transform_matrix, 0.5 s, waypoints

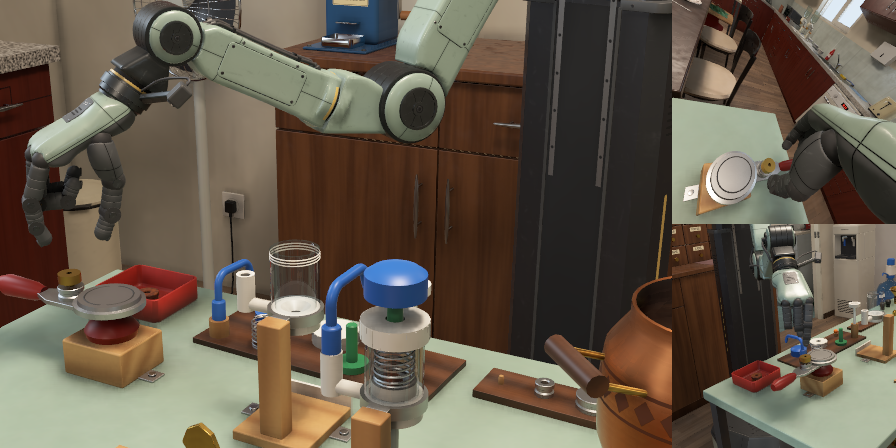R 724 -185 168, 5 -1 -100, 94 -34 5, 30, tips 19 22 148, 19 91 150, 8 52 90, -14 48 80. Camera 1268 853 563, -65 -69 -33, -73 69 0
matrix: 0.338 0.940 0.053 0.724 0.941 -0.338 -0.008 -0.185 0.011 0.053 -0.999 0.168; gripper: 0.030; thumb: 0.019 0.022 0.148; index: 0.019 0.091 0.150; middle: 0.008 0.052 0.090; ring: -0.014 0.048 0.080

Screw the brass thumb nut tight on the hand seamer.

matrix: 0.315 0.879 0.357 0.677 0.949 -0.297 -0.105 -0.170 0.014 0.372 -0.928 0.222; gripper: 0.031; thumb: 0.020 0.022 0.148
